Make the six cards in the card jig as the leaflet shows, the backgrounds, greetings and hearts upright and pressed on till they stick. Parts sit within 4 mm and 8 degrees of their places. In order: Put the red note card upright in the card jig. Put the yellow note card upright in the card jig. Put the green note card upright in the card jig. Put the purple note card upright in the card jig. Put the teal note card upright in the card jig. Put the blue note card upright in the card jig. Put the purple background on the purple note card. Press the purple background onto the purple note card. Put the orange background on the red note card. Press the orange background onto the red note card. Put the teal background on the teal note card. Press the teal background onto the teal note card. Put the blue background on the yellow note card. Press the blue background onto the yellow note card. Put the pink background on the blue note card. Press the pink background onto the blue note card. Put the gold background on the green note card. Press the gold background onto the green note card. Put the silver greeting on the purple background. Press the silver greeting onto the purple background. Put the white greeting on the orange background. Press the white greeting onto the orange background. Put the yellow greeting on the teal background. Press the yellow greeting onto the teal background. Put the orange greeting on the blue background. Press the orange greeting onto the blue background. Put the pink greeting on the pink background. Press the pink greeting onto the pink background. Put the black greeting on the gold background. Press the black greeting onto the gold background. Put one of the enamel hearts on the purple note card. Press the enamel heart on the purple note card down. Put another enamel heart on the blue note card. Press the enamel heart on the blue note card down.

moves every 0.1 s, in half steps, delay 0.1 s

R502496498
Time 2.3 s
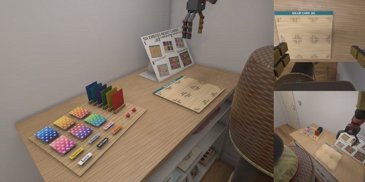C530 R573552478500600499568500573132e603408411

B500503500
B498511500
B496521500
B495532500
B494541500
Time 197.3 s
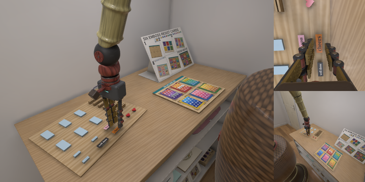C530 R475610379500600500583500444026e518448355

hold
R504496501
hold
hold
R502514498
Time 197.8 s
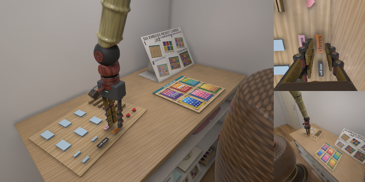C530 R475610380500600500583500444026e518447355

R502530498
R502530498
R502516500
R502506500
hold
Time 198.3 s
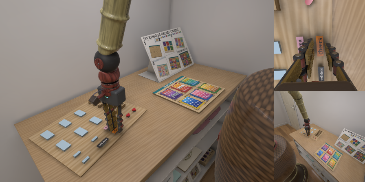C530 R475616379500600500583500444026e516452356

hold
hold
hold
R504496501
R506494501
hold
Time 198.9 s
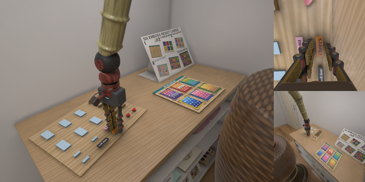C530 R475616379500600500583500444026e516452356

hold
hold
R502498500502500500487
hold
R502496500500500500500
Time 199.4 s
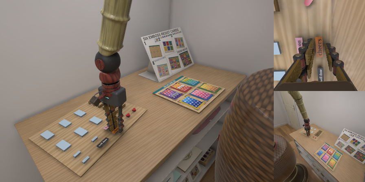C530 R475616379500600501583500444026e516452356

hold
hold
hold
R511480504
R522452510500502500496
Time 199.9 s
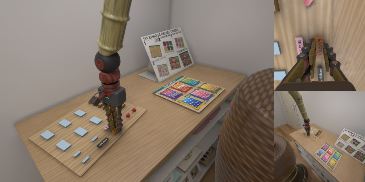C530 R476615380500600500583500444016e517451356

R541438523
R568450536500504500500
R586474547500506500500
R589490553500508498500
R589496555500508498500
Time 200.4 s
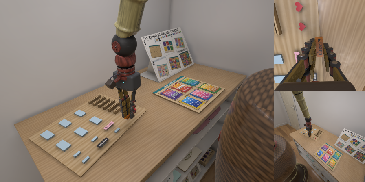C530 R493605390499600500580500441016e529441362

R589498553500506498500
R593498550500506498500
R593498552502506498500
R591498553502508500500
R591498553502508500500
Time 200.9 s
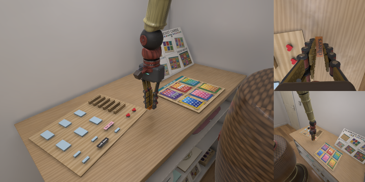C530 R517605404499600499576500436016e543439372

R591498553500506498500
R591498553500506498500
R591498555502506498500
R591498553502506498500
R591500553502506498500
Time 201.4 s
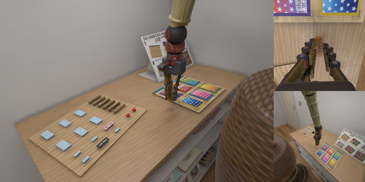C530 R541605418499600499572500431016e559439382

R589504551502506498500
R579516545500506498500
R561528536
R538528521502500498500
R514514510
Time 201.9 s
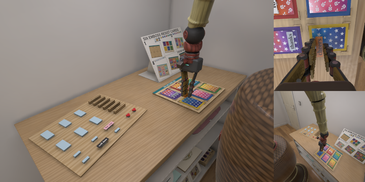C530 R559611429500600498570499428016e570444390

hold
hold
hold
hold
R502512498
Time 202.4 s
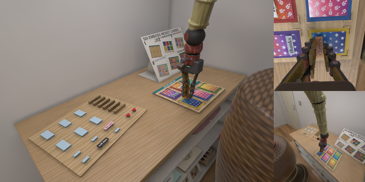C530 R559611429500600499570499429016e570445390

R501524496502502500500
R501522496
R500512498
hold
hold
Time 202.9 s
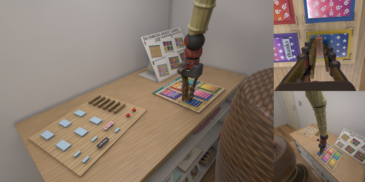C530 R559616429500600500569500428016e569449392

hold
hold
R501498496500500500510
hold
hold
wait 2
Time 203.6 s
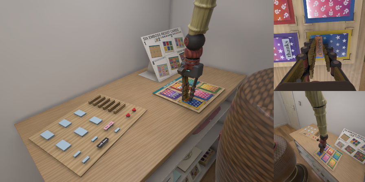C530 R560616429500600500569500428024e569448392

hold
hold
hold
R505488493
R510478488498498500500
